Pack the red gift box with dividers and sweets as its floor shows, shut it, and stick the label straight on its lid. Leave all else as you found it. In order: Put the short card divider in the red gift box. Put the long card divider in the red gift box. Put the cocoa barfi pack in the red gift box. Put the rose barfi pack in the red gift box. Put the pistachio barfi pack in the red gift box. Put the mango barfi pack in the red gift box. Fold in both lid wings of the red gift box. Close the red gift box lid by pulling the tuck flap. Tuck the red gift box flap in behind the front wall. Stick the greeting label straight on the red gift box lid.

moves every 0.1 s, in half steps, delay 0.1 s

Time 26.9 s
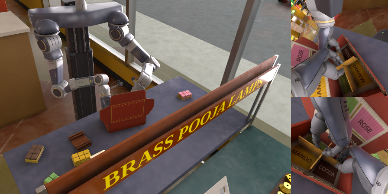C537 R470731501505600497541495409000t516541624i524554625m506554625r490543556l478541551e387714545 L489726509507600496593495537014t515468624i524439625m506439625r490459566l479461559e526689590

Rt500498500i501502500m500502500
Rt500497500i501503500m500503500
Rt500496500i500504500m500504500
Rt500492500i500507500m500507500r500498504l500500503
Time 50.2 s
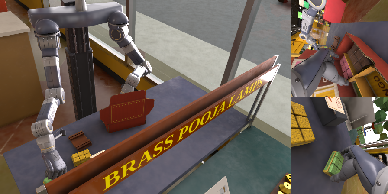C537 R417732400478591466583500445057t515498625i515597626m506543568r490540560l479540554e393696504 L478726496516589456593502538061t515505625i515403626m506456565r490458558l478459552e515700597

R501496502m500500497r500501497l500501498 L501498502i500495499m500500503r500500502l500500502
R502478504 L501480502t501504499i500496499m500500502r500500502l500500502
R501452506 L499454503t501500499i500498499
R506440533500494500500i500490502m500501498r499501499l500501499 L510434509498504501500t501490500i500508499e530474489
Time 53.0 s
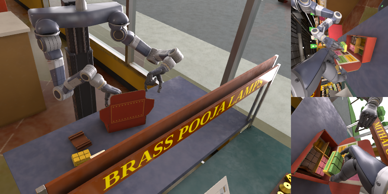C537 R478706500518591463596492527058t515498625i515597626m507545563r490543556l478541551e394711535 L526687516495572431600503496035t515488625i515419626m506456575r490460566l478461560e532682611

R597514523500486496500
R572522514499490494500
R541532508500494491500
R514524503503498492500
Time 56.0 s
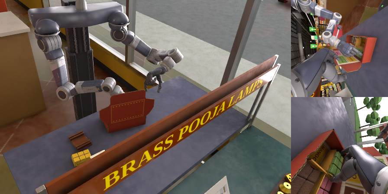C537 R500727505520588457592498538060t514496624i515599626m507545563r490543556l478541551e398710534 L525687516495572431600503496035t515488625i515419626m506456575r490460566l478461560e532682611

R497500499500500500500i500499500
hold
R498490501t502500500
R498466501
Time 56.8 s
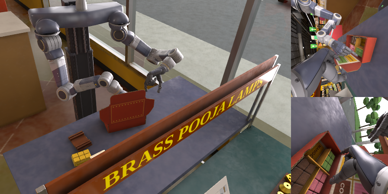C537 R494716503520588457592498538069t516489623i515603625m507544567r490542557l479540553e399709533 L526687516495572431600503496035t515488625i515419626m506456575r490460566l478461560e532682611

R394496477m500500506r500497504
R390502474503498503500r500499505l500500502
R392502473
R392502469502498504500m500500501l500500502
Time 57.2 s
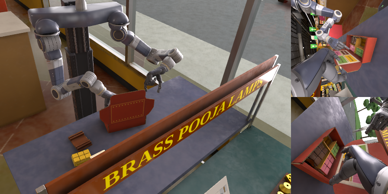C537 R472715498520589459591498540071t516488623i515605624m507543573r490540564l479539557e389712539 L525687516495572431600503496035t515488625i515419626m506456575r490460566l478461560e532682611

R395502461503496503500l500500502
R402502447503496503500
R413502431503496503500
R428502416503496503500
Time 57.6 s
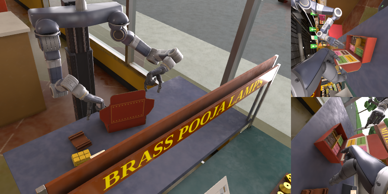C537 R450715488520590462590499543071t516488623i515605624m506543574r490540566l478539559e383714543 L525687516495572431600503496035t515488625i515419626m506456575r490460566l478461560e532682611

R445502404503496503500
R462502399502498504500
R476502395502498504500e525474417
R486500393503498503500e525466413
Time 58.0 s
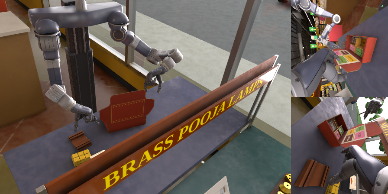C537 R440716466519591464589499545071t516488623i515605624m506543574r490540566l478539559e387711530 L525687516495572431600503496035t515488625i515419626m506456575r490460566l478461560e532682611

R495500393503496501500
R496506392501498502500
R498516405501498502500
R498530435
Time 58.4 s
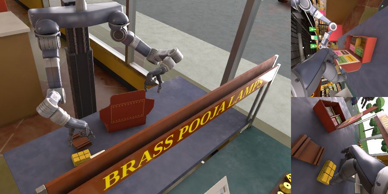C537 R439717442518593467588499547071t516488623i515605624m506543574r490540566l478539559e391702511 L525687516495572431600503496035t515488625i515419626m506456575r490460566l478461560e532683611

R498532466498500501500
R497518488
R497504499
hold
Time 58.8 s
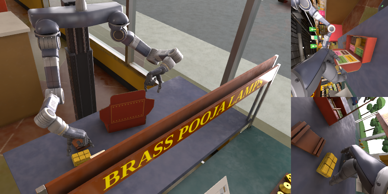C537 R439722435518593467588500548071t516488623i515605624m506543574r490540566l478539559e391698505 L525687516495572431600503496035t515488625i515419626m506456575r490460566l478461560e532683611

hold
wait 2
R501500502
hold
R499498503
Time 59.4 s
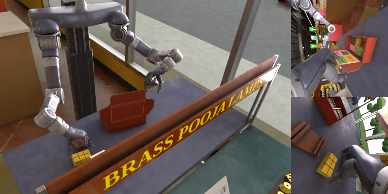C537 R439722435518593467588500548071t516488623i515605624m506543574r490540566l478539559e391698506 L525687516495572431600503496035t515488625i515419626m506456575r490460566l478461560e532683611

R499498503
hold
Rt499502501i500498501
R496514500t499503501i500496501
R491532500t499501500i500499500
R491542500500502500500t500501500i501500500
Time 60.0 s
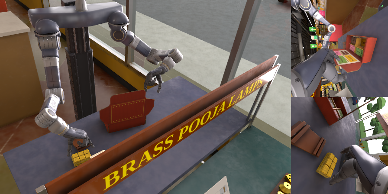C537 R439724435518593467588500548068t515490624i515603624m506543574r490540566l478539559e391698506 L525687516495572431600503496035t515488625i515419626m506456575r490460566l478461560e532683611

R496540500i500501500
R498524501
R499508503
hold
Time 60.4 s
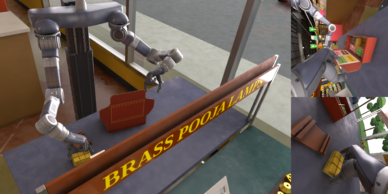C537 R438732435518593467588500547068t515491624i515604624m506543574r490540566l478539559e390700508 L525687516495572431600503496035t515488625i515419626m506456575r490460566l478461560e532683611

Rt500504501i500498501
Rt500508501i500495501
hold
Ri500496500
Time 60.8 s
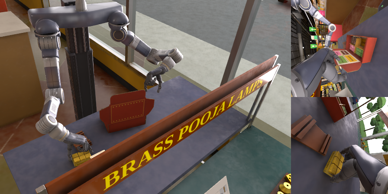C537 R438732435518593467588500547060t515496625i515600625m506543574r490540566l478539559e390700508 L525687516495572431600503496035t515488625i515419626m506456575r490460566l478461560e532683611

Ri500497501
Rt500506501i500492502m500500498r500500498l501500499
R498498501t500510502i500488503m500500497r500500497l501500497
Ri500489502m500500497
Rt500512501i501489501m500500497r500500497l501500497
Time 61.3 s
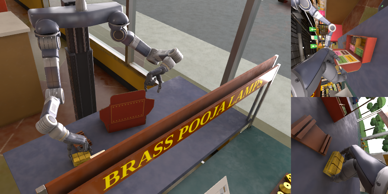C537 R438732435518593467588500547058t515497625i515597626m507544572r490540564l479539558e390700508 L525687516495572431600503496035t515488625i515419626m506456575r490460566l478461560e532683611

Rm500500497r500500497l501501498
Rt500513501i500490501m500500497l501501498
Rm500500497r500500497l500500498
R499478503
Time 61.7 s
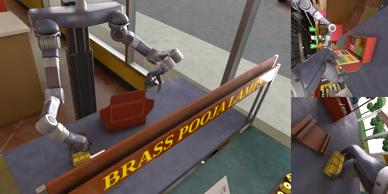C537 R438732435518593467588500547057t515498625i516597626m507544568r490540561l479540555e390700508 L525687516495572431600503496035t515488625i515419626m506456575r490460566l478461560e532683611

R499454507t501511501m500500497r500501497l500500498
R500442530
R500442561
R501454587502500499500t500511501m500501498r499501499l500501499
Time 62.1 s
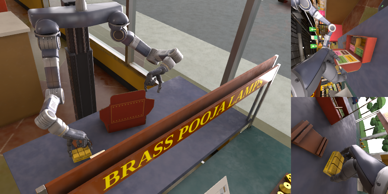C537 R438724437518593467588500547057t515498625i515597626m507544565r490541558l479540552e391700508 L525687516495572431600503496035t515488625i515419626m506456575r490460566l478461560e532683611

R502466600502502499500
R501472602501502497500
R502472604t499511501r500501499l500501499
R504474603
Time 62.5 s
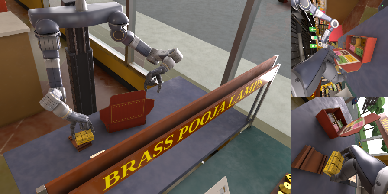C537 R438716458518592466589499546058t516498625i515597626m507545563r490541557l478541552e389707521 L525687516495572431600503496035t515488625i515419626m506456575r490460566l478461560e532683611

R510476603502502499500
R518476601504502498500
R527478597503502497500
R541482593503502497500
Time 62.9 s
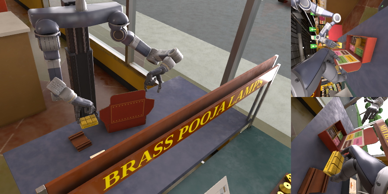C537 R441710481518593467589498545057t515498625i515597626m507545563r490542556l478542551e387712534 L525687516495572431600503496035t515488625i515419626m506456575r490460566l478461560e532683611

R554486588503502497500
R565490579501502497500
R574494568501504497500
R582498558502504495500
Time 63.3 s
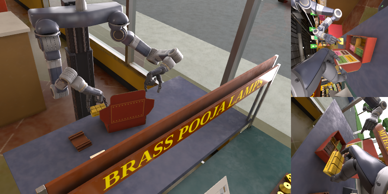C537 R453707500520593468590496543057t515498625i515597626m507545563r490542556l478542551e385713542 L525687516495572431600503496035t515488625i515419626m506456575r490460566l478461560e532683611

R590502550502504495500
R594504544502504495500
R595504542
R594506540502502495500
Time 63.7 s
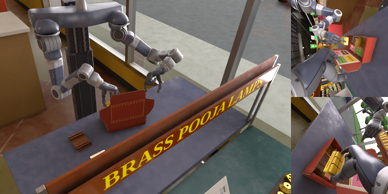C537 R473708511521593468591493540057t515498625i515597626m507545563r490542556l478542551e389713539 L525687516495572431600503496035t515488625i515419626m506456575r490460566l478461560e532682611

R591506539502504495500
R567516529501504493500
R538530516502502490500
R513526505503500492500
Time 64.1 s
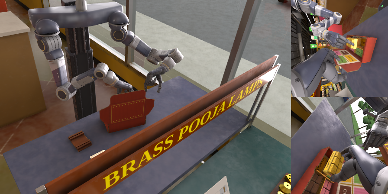C537 R492710520523592469592490538057t515498625i515597626m507545563r490542556l478542551e397711536 L526687516495572431600503496035t515488625i515419626m506456575r490460566l478461560e532683611

hold
R497500499
hold
hold
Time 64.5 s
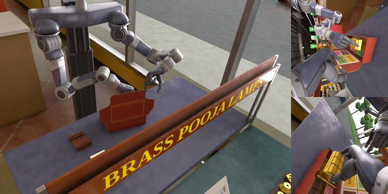C537 R494714521526592470592486537057t515498625i515597626m507545563r490542556l478542551e395711537 L525687516495572431600503496035t515488625i515419626m506456575r490460566l478461560e532683611

R498506501495502498500
R499518503491502495500
R497528503491502495500
R496534502493502499500
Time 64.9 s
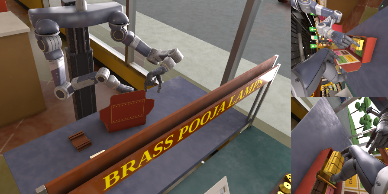C537 R494717521527590466592486537057t515498625i515597626m507545563r490542556l478542551e393712539 L525687516495572431600503496035t515488625i515419626m506456575r490460566l478461560e532683611

R494534501
R490530498497500503500
R492524497495500509500
R498516501496500511500
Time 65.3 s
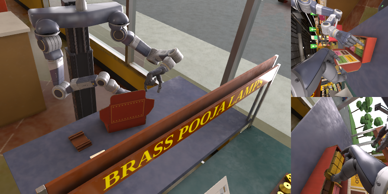C537 R493724520525589463592489537057t515498625i515597626m507545563r490542556l478542551e389713542 L525687516495572431600503496035t515488625i515419626m506456575r490460566l478461560e532683611

R501512502496500511500
R499510503494500511500t500510501i501491501r500501500
R498508501495500509500t500504501i500496501
R497506499498500505500t501499500i500501500r500499500
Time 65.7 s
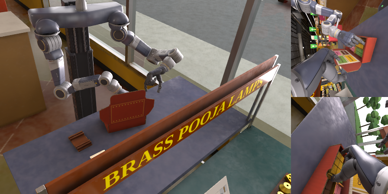C537 R494727520518590459593498537058t514498625i515597625m507545563r490543556l478542551e392712540 L525687516495572431600503496035t515488625i515419626m506456575r490460566l478461560e532682611

R496504500t501498500i500502500r500499500
Rt501498500i500502500
hold
hold
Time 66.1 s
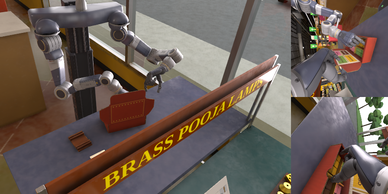C537 R493727520516590459593500537061t513496624i515599626m507545563r490542556l478542551e393712539 L525687516495572431600503496035t515488625i515419626m506456575r490460566l478461560e532683611

R498480501t502499501i500502500
R496456500i500498500m500499511r500498510l501497509 L495500498
R490434491499496498500t501499500i500491500 L478502490
R478428484497492497500t500498499 L461506480
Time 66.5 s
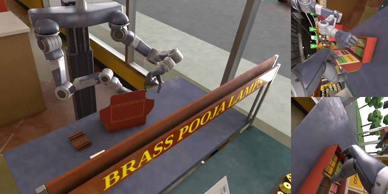C537 R493721520516590459593500537061t515494625i515596627m507543569r490540561l479539555e395712538 L525687516495572431600503496035t515488625i515419626m506456575r490460566l478461560e532683610

R459434466492486492500 L455508476499500503500
R443446449489480490500i500494499 L458508479e493508490
R435452441488478488500t500501501i500496500 L473504488
R435452441486478489500t500508501i500498500r500501499l500501499
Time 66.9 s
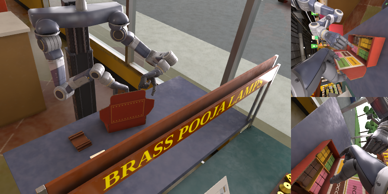C537 R484707511527586456587497549058t515492624i515587626m507544574r490540566l479539560e394711536 L516689511494572430600505496035t515488625i515419626m506456575r490460566l478461560e530685608

R436452443487478490500t500505501i500499500r500501500l500501500
R436452443487478490500t500511500i500497500 L499498503
R437454440486478489500t500509499r500500501l500500501
R438456444488478488500t500509499i500497499
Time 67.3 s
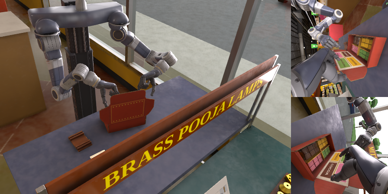C537 R471696498542578454577495563047t515502625i515584626m507544574r490541566l479540559e390711534 L516689511494571430600505496035t515488625i515419626m506456575r490460566l478461560e530685608

R449464454490482491500t500509500i500497500
R464474468493488494500t500503500i500495499r500500499l500500499
R482486484497494497500t500502500i500499500r500500499l501500500
R494496496t500501500i500498500
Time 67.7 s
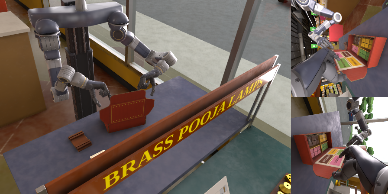C537 R462689489553572454569495572036t515510625i515579625m507544574r490540566l479539559e390710529 L516689511494572430600505496035t515488625i515419626m506456575r490460566l478461560e530685608

Rt500507500i500495500m500500499r500500499l500500499
Rt500501500i500499500m499500500r500500501l500499500
Rt500501500i500503500r500500501l500499500
R497500499m500500501l500500501 L497498499500498500500 B500501500
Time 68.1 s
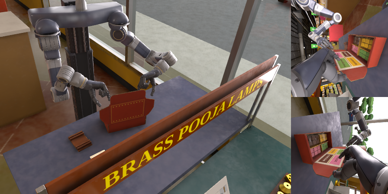C537 R462689488553572454569495572032t515514624i515577625m506544574r490540566l479539559e390710528 L516689511494571430600505496035t515488625i515419626m506456575r490460566l478461560e530685608

L496498500 B499502499
R497498497500498500500 L495500498 B498504497
R496498495 L495500498 B498506496
R495498493500498500500 L492498497500498500500 B498508495
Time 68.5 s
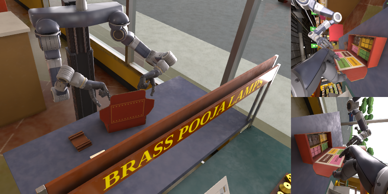C537 R461689488553572455569495573034t515513625i515581625m506544574r490540566l479539560e390710529 L516689511494572430600505496035t515488625i515419626m506456575r490460566l478461560e531685608

R496500491 L492498497 B497509494
R494500487500498500500 L491500495500498500500 B497510493
R493498488500496500500 L490498493500496500500 B496511493
R492498486500496500500 L490498493500496500500 B496512492
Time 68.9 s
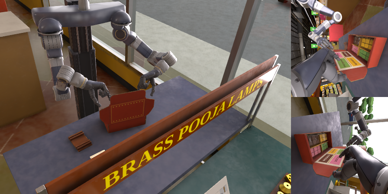C537 R461689488553572455569495572034t515513625i515581625m506544574r490540566l479539560e392709531 L516689511494572431600505496035t515488625i515419626m506456575r490460566l478461560e533685608

R492500486e509496490 L490498493500496500500 B496513492
R492500486500496500500e509496490 L489498494500496500500 B496514491
R494500485 L490498491 B495515490
R491498484500496500500 L490498491500496500500 B495515490
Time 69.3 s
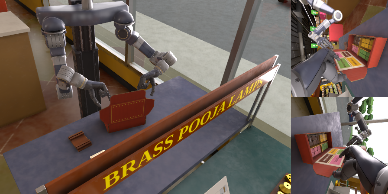C537 R461689488553572455568495573034t515513625i515581625m506544574r490540566l479539560e396708533 L516689511494572431600505497035t515488625i515419626m506456575r490460566l478461560e538686609

R491498484500496500500 L488498492 B495515491
R490498482498496501500 L485500491500496500500 B495515491
R490500482500496500500 L487500490500496500500 B495515490
R491500484500496500500 L490498491499496498500 B495515490
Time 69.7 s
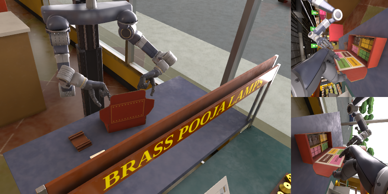C537 R461689488553572455568496573034t515513625i515581625m506544574r490540566l479539560e399707536 L516689511494572431600505497035t515488625i515419626m506456575r490460566l478461560e543686609

R494498485 L490498493499496498500 B496514491
R494498487500498500500 L489498494498496501500 B496513492
R493500488500496500500 L489500494 B496512492
R493500488 L490500493500498500500 B496511492
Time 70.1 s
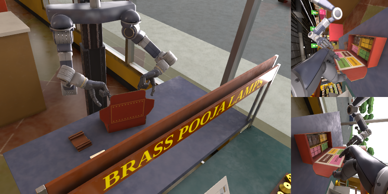C537 R462689488553572455569495572034t515513625i515581625m506544574r490540566l479539560e402706539 L516689511494572430600505497035t515488625i515419626m506456575r490460566l478461560e547687609

R493498490500498500500 L491498495 B497510493
R492498491500498500500 L491498495500498500500 B497509495
R494500492 L494498496500498500500 B498507496
R496500495500498500500 L495498498500498500500 B498505496
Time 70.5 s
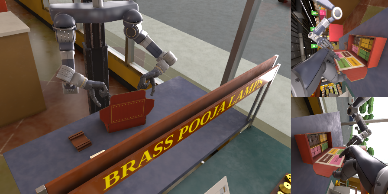C537 R462689488552572455569496572034t515513625i515581625m506544574r490540566l479539560e403704540 L516689511494572431600505496035t515488625i515419626m506456575r490460566l478461560e550687609

R497498497 B499504497
L496500500
L496500502
R498500501
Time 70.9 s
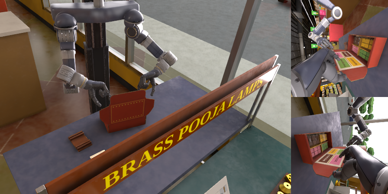C537 R462689488552572455569496572034t515513625i515581625m506544574r490540566l479539560e404704541 L516689511494572431600505496035t515488625i515419626m506456575r490460566l478461560e552687609

hold
hold
hold
hold
Re475498493
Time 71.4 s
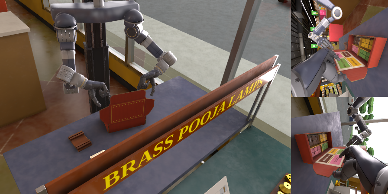C537 R461689488552572455569496572034t515513625i515581625m506544574r490540566l479539560e404704541 L516689511494572431600505496035t515488625i515419626m506456575r490460566l478461560e551687609

Re456496489
Re451494487
Re453492488
Re453490488
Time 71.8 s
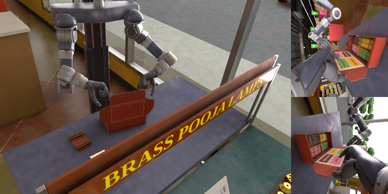C537 R461689488552572455569496572034t515513625i515581625m506544574r490540566l479539560e397703539 L516689511494572431600505496035t515488625i515419626m506456575r490460566l478461560e551687609

Re452486486
Re451484487
R498498501e450480485
Re450478485
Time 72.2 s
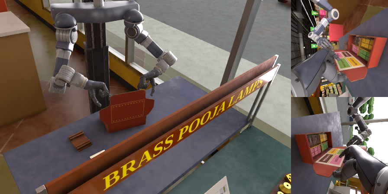C537 R462689488552572455569496572034t515513625i515581625m506544574r490540566l479539560e386701536 L516689511494572431600505496035t515488625i515419626m506456575r490460566l478461560e551687609

Re450474485
Re447470484
Re447464484
Re452462484
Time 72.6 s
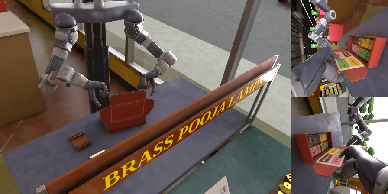C537 R461689488552572455569496572034t515513625i515581625m506544574r490540566l479539560e374695533 L516689511494572431600505496035t515488625i515419626m506456575r490460566l478461560e551687609

Re469474489
hold
hold
R512502482500492496500 L511502480496508502500
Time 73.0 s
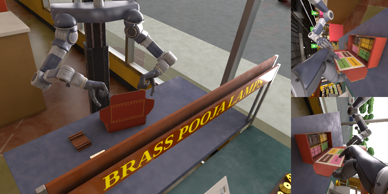C537 R461689488552572455569495572034t515513625i515581625m506544574r490540566l479539560e367689531 L516689511494572431600505496035t515488625i515419626m506456575r490460566l478461560e551687609

R523506462498484490500 L520508461493514505500
R518518462499486487500 L519520463493512510500
R510528474501492487500 L513528475491508510500
R505524491501504488500 L504522489491496508500
